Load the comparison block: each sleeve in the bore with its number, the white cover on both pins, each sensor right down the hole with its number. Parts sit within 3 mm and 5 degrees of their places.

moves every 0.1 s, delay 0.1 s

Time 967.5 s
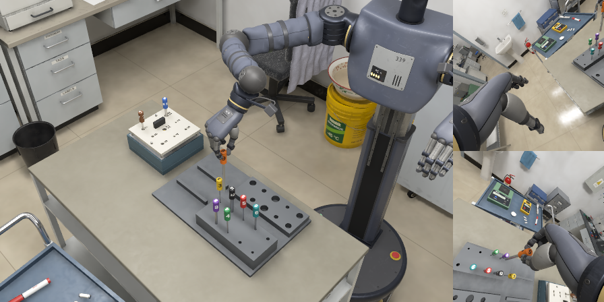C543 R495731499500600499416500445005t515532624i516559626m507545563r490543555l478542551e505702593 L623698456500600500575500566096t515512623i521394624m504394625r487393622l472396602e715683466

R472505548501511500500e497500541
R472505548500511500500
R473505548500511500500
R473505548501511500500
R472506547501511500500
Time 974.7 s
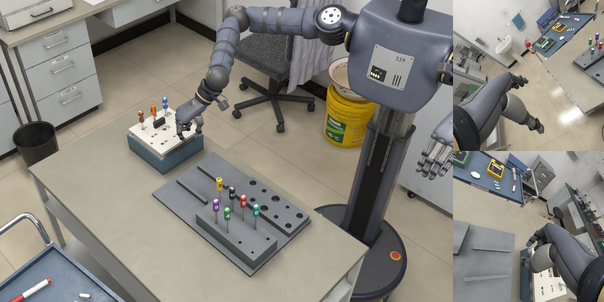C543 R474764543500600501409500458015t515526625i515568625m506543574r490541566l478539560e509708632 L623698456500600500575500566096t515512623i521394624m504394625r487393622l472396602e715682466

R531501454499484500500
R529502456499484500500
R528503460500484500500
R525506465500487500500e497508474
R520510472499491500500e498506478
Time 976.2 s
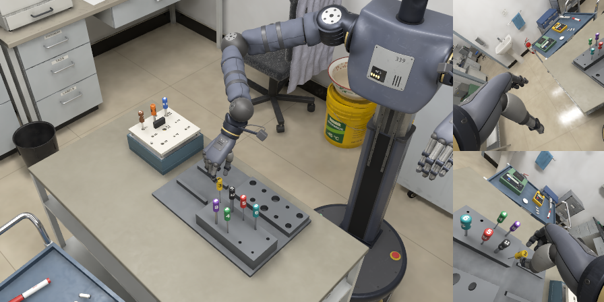C543 R495774513500600500429500429015t515526625i515568625m506543574r490541566l478539560e507719612 L623698456500600500575500566096t515512623i521394624m504394625r487393622l472396602e715683466

R499513501t500505500i500496500
R500510500t500506500
R500505500i500495500
R501502500t500505500i501495500
Rt500505500i501495500
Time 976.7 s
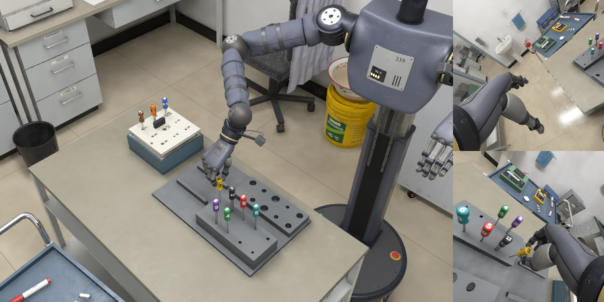C543 R494779513500600500429500429008t515531625i515564625m506543574r490541566l478539560e508720612 L623698456500600500575500566096t515512623i521394624m504394625r487393622l472396602e715683466

Rt500501500i500499500
Rt500506498i500494498m500500499r500500499l501501499
Rt501511496i502488496m500500497r500500497l501500497
Rt501514495i502486495l501500497
R500499500m500500497r500500497l501500497
R500496500t501514496i502486496m500500497r500500497l501501497
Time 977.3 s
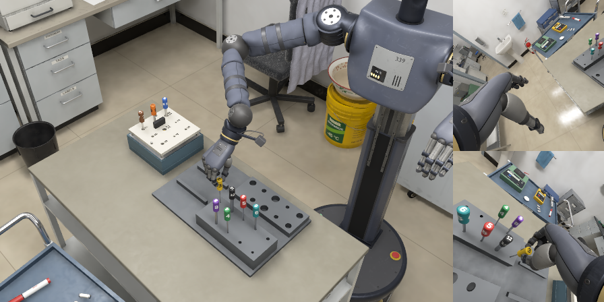C543 R495779513500600500429500429005t515533624i515562625m506543571r490541563l479539557e508721612 L623698456500600500575500566096t515512623i521394624m504394625r487393622l472396602e715683466

R500488500t501512497i502489497m500500497
R500478500t501508498i501493498m500500497r500500497l500500498
R500464500t501506498i501494498m500500497l500500498
R499453501m500500497r500501498l500501498
R498449504m500501498l500501499
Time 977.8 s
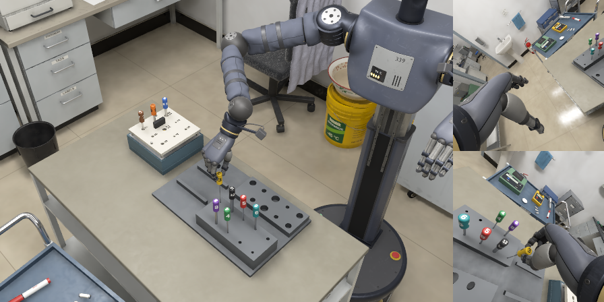C543 R494767513500600500429500429005t515533624i516562625m506544567r490540559l479540553e506716612 L623698456500600500575500566096t515512623i521394624m504394625r487393622l472396602e715683466

R495452510500501499500e496478507
R490466522500506499500
R485480533500512500500r500501500
R481491542501516500500t501508498
R478495547501517500500t501507498
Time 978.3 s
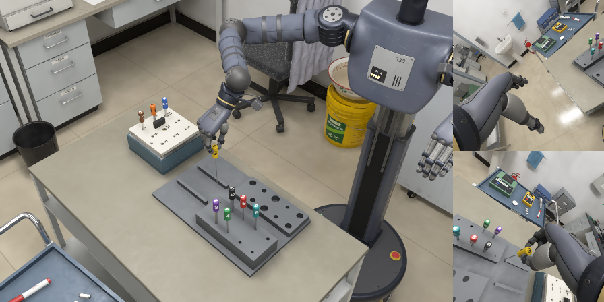C543 R489749524500600500421500438006t515532624i516562625m506545565r490542558l479541552e506707623 L623698456500600500575500566096t515512623i521394624m504394625r487393622l472396602e715683466

R478497549500516500500
R478496549500516500500
R478497549501516500500
R477497549501517500500
R478497549500517500500
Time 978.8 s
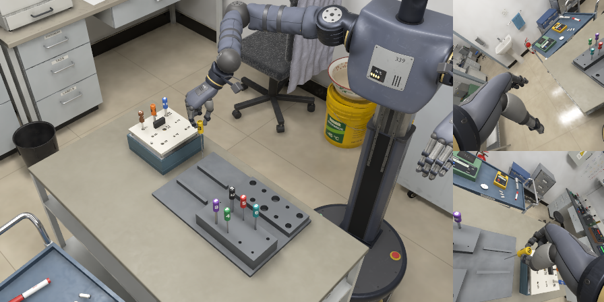C543 R477747551500600500406500465006t516533624i516562625m506545565r490542558l479541552e512701642 L623698456500600500575500566096t515512623i521394624m504394625r487393622l472396602e715683466

R478496549500516500500
R477496550500516500500
R477497550500516500500
R478497549501516500500
R478497548501517500500
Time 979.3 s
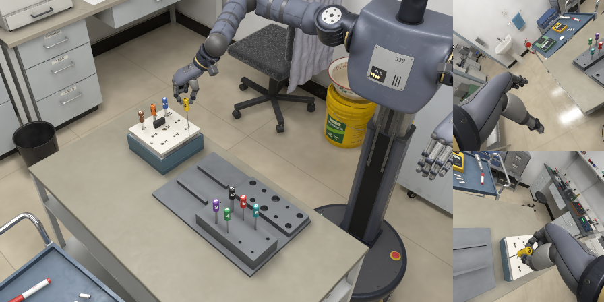C543 R464745578500600499400500495006t516533624i516562625m506545565r490542558l479541552e520693655 L623698456500600500575500566096t515512623i521394624m504394625r487393622l472396602e715683466

R480497544500518500500
R482499540500517500500
R484505536501513500500
R485512532501508500500
R490518521500504500500
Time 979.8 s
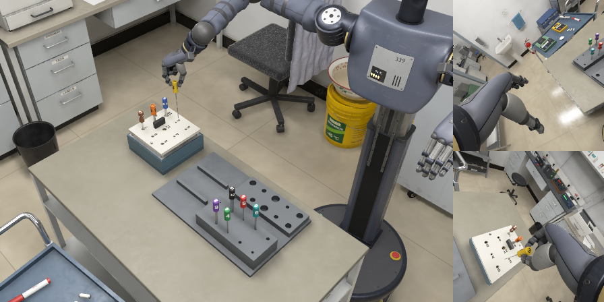C543 R454746600500600500403500524006t516533624i516562625m506545565r490542558l479541552e525689661 L623698456500600500575500566096t515512623i521394624m504394625r487393622l472396602e715683466

R496520509
R500514502
R501507499
R501502499
R500501500
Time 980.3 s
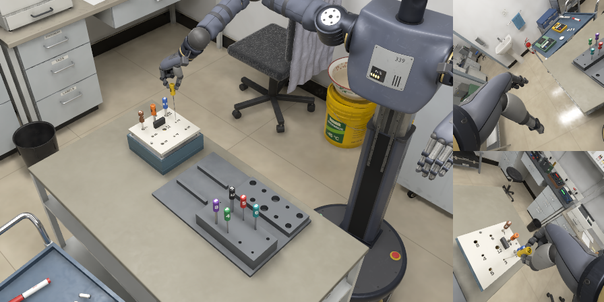C543 R452754603501600500403501526006t516533624i516562625m506545565r490542558l479541552e525689661 L623698456500600500575500566096t515512623i521394624m504394625r487393622l472396602e715683466

hold
R500500500
hold
hold
R501501499501500501500
R501503499502500501500
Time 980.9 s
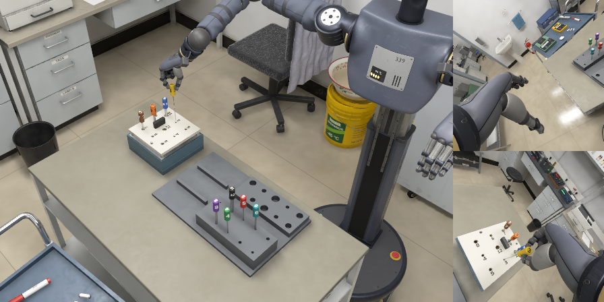C543 R452754603500600500403500526006t516533624i516562625m506545565r490542558l479541552e525689660 L623698456500600500575500566096t515512623i521394624m504394625r487393622l472396602e715683466

R501504499503500501500
R500504499503500501500
R500503499
R500503500
R501505501
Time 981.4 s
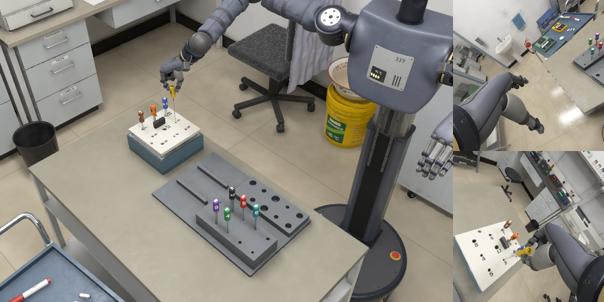C543 R452756603499600504403498526006t516533624i516562625m506545565r490542558l479541552e524690659 L623698456500600500575500566096t515512623i521394624m504394625r487393622l472396602e715683466

R501508501
R500510500
R500511500
R500514500
R500517500
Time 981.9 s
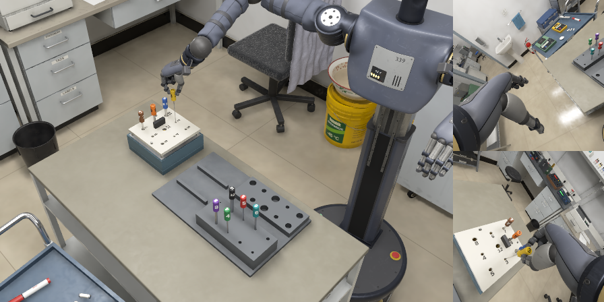C543 R452761603499600504403498525006t516533624i516562625m506545565r490542558l479541552e523691659 L623698456500600500575500566096t515512623i521394624m504394625r487393622l472396602e715683466

R500523500
R500526500
R500525500
R500519500
R501513500
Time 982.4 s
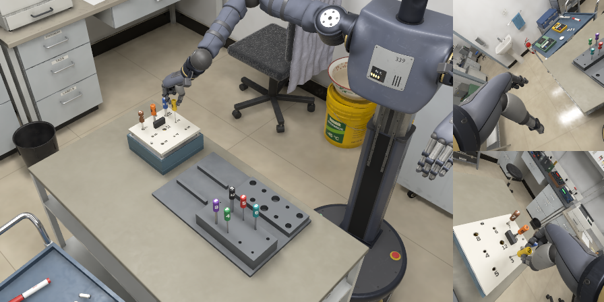C543 R452773603499600504403498525006t516533624i516562625m506545565r490542558l479541552e520694656 L623698456500600500575500566096t515512623i521394624m504394625r487393622l472396602e715683466

R501507500t501505499i500495499
R500503500t500502500i500498500
R500502500t500499500i500501500
Rt500498500i500502500
Rt500497500i500503500
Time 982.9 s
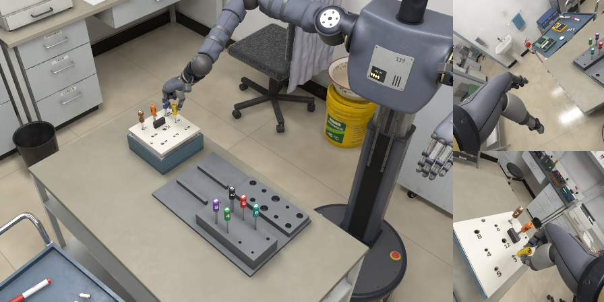C543 R452776603499600504403498526008t516531624i516563626m506545565r490542558l479541552e520694655 L623698456500600500575500566096t515512623i521394624m504394625r487393622l472396602e715683466

Rt500496500i500504500
Rt500496500i500502500m500500502r500500502l500500502
Ri500502500r500499505l500498503
Rm500498505l501498503
R500498500r500499504l501498503
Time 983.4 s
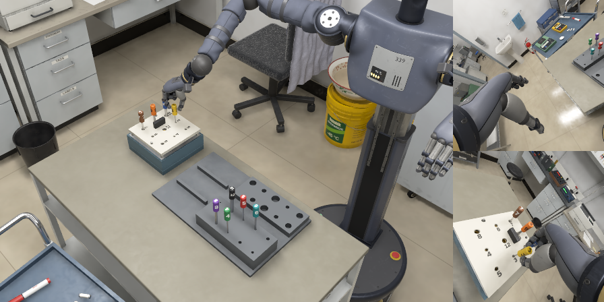C543 R452776603499600504403498526014t515527624i516567626m506544567r490541562l479539555e520694655 L623698456500600500575500566096t515512623i521394624m504394625r487393622l472396602e715683466

R500490500t500499500m500499504r500499503l500500502
R501480499i499500500r500500502l500500502
R504471492m500500502r500500502
R509467483500499500500m500500502l500500502
R514476474500493499500
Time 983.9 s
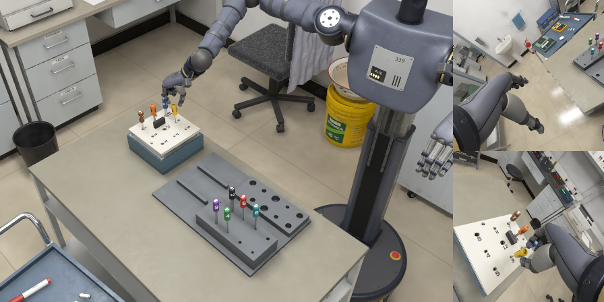C543 R453767601498600504403498526015t515526624i515568626m507542572r490541566l479538558e521692657 L623698456500600500575500566096t515512623i521394624m504394625r487393622l472396602e715683466

R517489467500487499500m500501502
R520499460500485499500
R522502455500485499500l500501500
R523502453499486500500
R524501453499486500500
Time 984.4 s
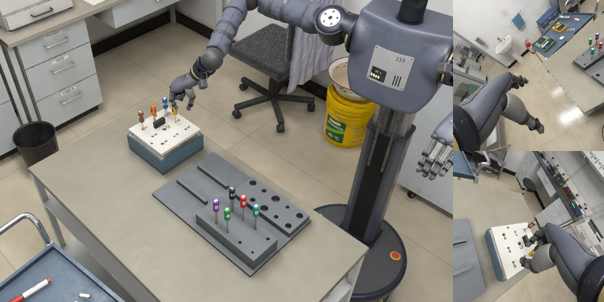C543 R464763581499600503400499502015t515526624i515568626m507543574r490541566l478539559e517697652 L623698456500600500575500566096t515512623i521394624m504394625r487393622l472396602e715683466

R525501453499486499500e487513480
R524501453499486499500e487511477
R524502453500486500500
R524503453500486500500
R524502453499486499500
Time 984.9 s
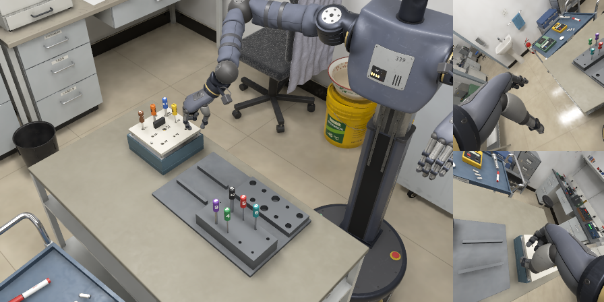C543 R478764555498600502403499476015t515526624i515568626m507543574r490541566l478539559e511704639 L623698456500600500575500566096t515512623i521394624m504394625r487393622l472396602e715682466

R524501453499486499500
R524501454499486499500
R524501454499486500500e492511466
R524501453499486500500
R523501453499485499500
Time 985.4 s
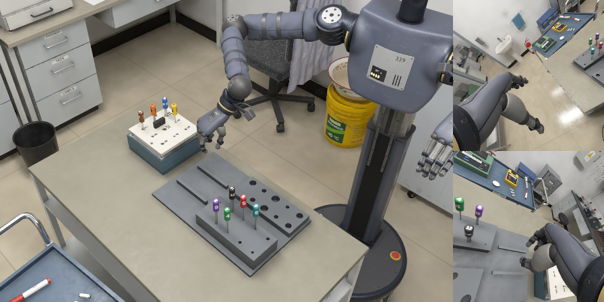C543 R491764530499600501413500451015t515526624i515568626m507543574r490541566l478539559e506711621 L623698456500600500575500566096t515512623i521394624m504394625r487393622l472396602e715682466

R522502457500485499500
R520503461499485500500
R518506465499488500500
R516510470499491500500
R511515479e502506481
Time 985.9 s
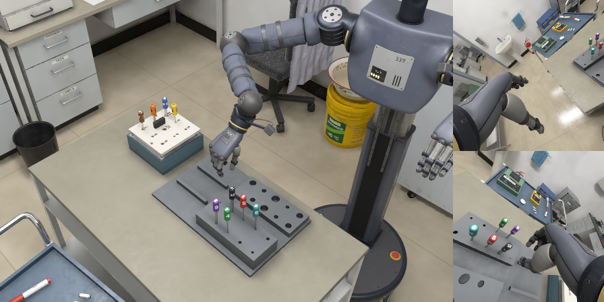C543 R502766508500600501428500431015t515526624i515568626m507543574r490541566l478539559e506717604 L623698456500600500575500566096t515512623i521394624m504394625r487393622l472396602e715682466

R506518489
R502512496
R501507499
R500502500500500500500
R500501501
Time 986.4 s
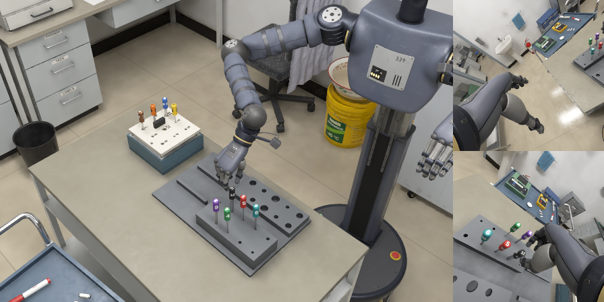C543 R504773503500600500429500429015t515526624i515568626m507543574r490541566l478539559e507719601 L623698456500600500575500566096t515512623i521394624m504394625r487393622l472396602e715682466

hold
hold
hold
R500506500
R500511500
R500513500
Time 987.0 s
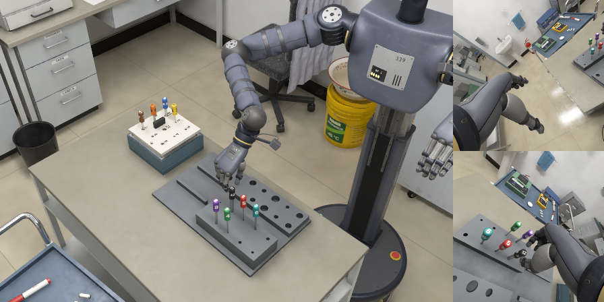C543 R504775504500600500429500429015t515526624i515568626m507543574r490541566l478539559e507720601 L623698456500600500575500566096t515512623i521394624m504394625r487393622l472396602e715682466

R500512500t500504500i501494500
R500509500t500505500
R500505500i501493500
Rt499504500i500494500
Rt499504500i500494500
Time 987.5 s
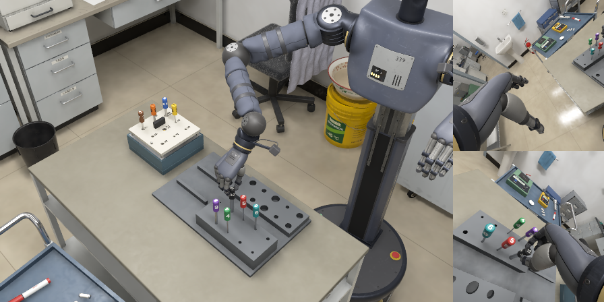C543 R504779503500600500429500429007t515530625i516562626m507543574r490541566l478539559e508722601 L623698456500600500575500566096t515512623i521394624m504394625r487393622l472396602e715682466

Rt500503499i500496498
Rt501507498i501492497m500500498r500500498l501500499
Rt502512496i502488495m500500497r500500497l501500497
Rt502513496m500500497
Rt502514496i502487496m500500497r500500497l501500497
R500496501m500500497r500500497
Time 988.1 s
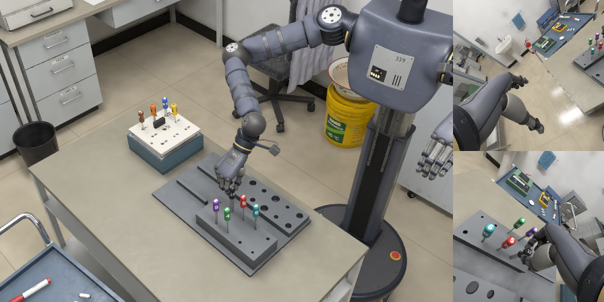C543 R504779503500600500429500429005t515532624i516559625m507544571r490541563l479539556e508722601 L623698456500600500575500566096t515512623i521394624m504394625r487393622l472396602e715682466

R500488501m500500497l500500498
R500478500i502486495m500500497r500500497l500500498
R501464500t502514496m500500497l500500498
R500453500m500500497r499500497l500501498
R498448504m500500497l500501498e494478503
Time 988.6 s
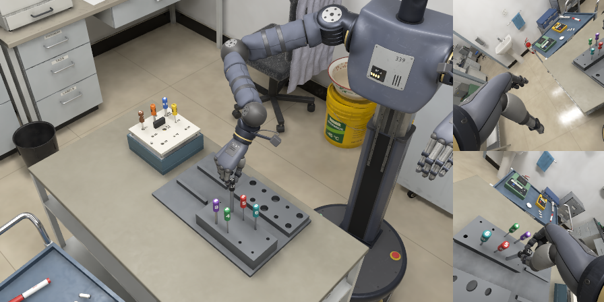C543 R504765504500600500429500429005t515531624i516559625m507544566r490540559l479540553e506717601 L623698456500600500575500566096t515512623i521394624m504394625r487393622l472396602e715682466

R494451509e494476507
R486465520500506500500m500501498r500501499l500501499
R479480531500512499500
R474489540500515499500
R471493544501515500500r500501499l500501499
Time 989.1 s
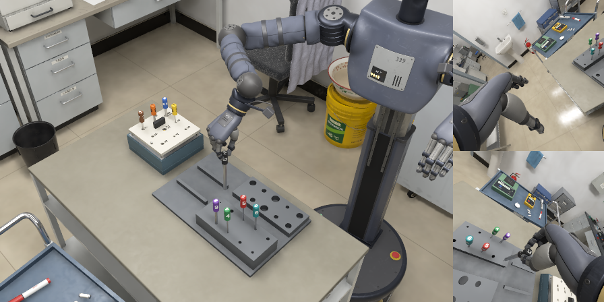C543 R496748516500600500420500440006t515531624i516559625m507545563r490541557l478541551e505708612 L623698456500600500575500566096t515512623i521394624m504394625r487393622l472396602e715682466

R470495545501515500500
R470495545500515500500
R470495545500515500500r500502499
R470495545500515500500
R470495545501515500500
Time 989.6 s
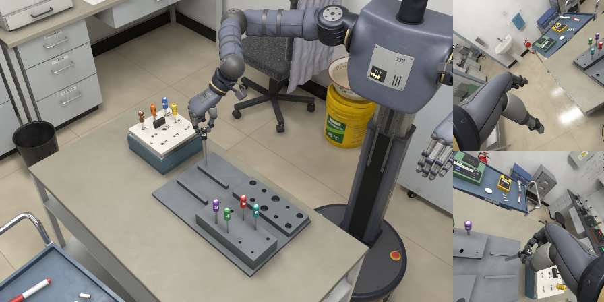C543 R479746540500600500406500465006t515531624i516559625m507545563r490543556l478542550e508704631 L623698456500600500575500566096t515512623i521394624m504394625r487393622l472396602e715682466

R470495545501515500500
R470494544500515500500
R470495544500515500500
R470495545501515500500
R470494545501515501500
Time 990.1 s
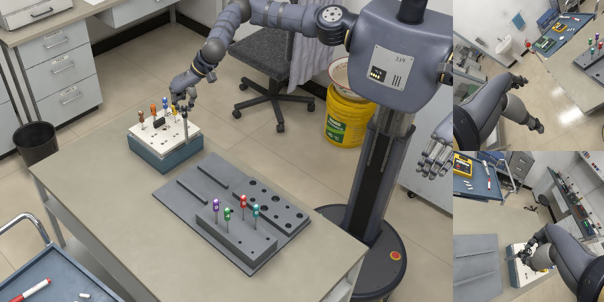C543 R462743565501600500400501493006t515531624i516559625m507545563r490544556l478542550e513699644 L623698456500600500575500566096t515512623i521394624m504394625r487393622l472396602e715682466

R470494545500514501500
R470495544500515500500
R473497540500516500500
R477501534500516500500
R480511529501511501500
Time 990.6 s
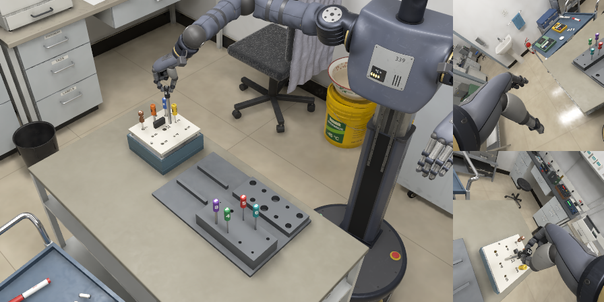C543 R447742587501600499402501521006t515531624i516559625m507545563r490544556l478542550e516696650 L623698456500600500575500566096t515512623i521394624m504394625r487393622l472396602e715682466

R484522525501505501500
R491526515
R497524506
R500515500500500500500
R500507499
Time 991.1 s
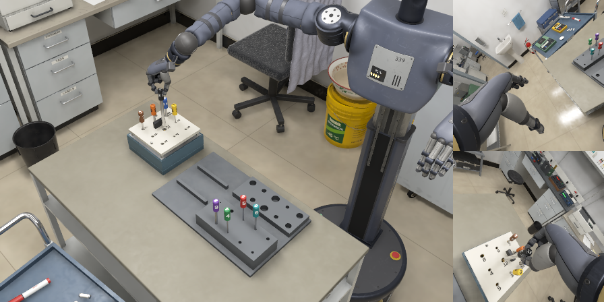C543 R442753594500600500403500526006t515531624i516559625m507545563r490544556l478542550e517696651 L623698456500600500575500566096t515512623i521394624m504394625r487393622l472396602e715682466

hold
R501501500
hold
hold
hold
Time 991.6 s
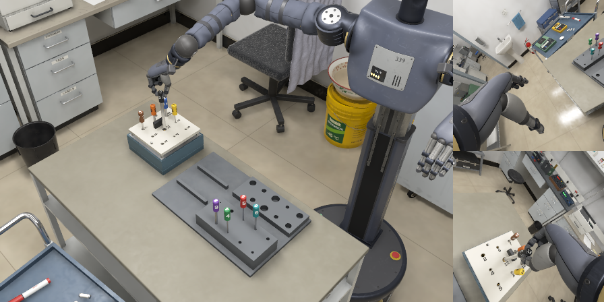C543 R442754594500600500403500526006t515531624i516559625m507545563r490544556l478542550e517697651 L623698456500600500575500566096t515512623i521394624m504394625r487393622l472396602e715682466

R500499500
hold
hold
R500502499
R499505497501500500500
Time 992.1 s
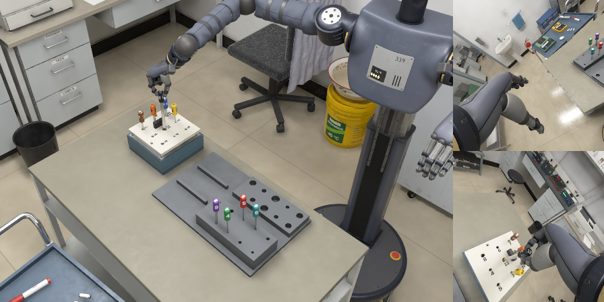C543 R442754593500600500403500526006t515531624i516559625m507545563r490544556l478542550e517697650 L623698456500600500575500566096t515512623i521394624m504394625r487393622l472396602e715682466

R499509498
R500510499
R500510499
R500511500
R501514500
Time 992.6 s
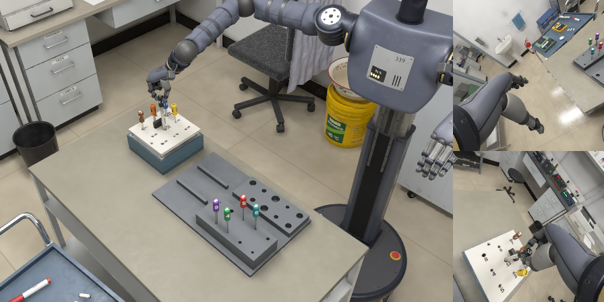C543 R442760593500600501403500526006t515531624i516559625m507545563r490544556l478542550e516698649 L623698456500600500575500566096t515512623i521394624m504394625r487393622l472396602e715682466

R501517500
R500522500
R500526501
R500525500
R500519500
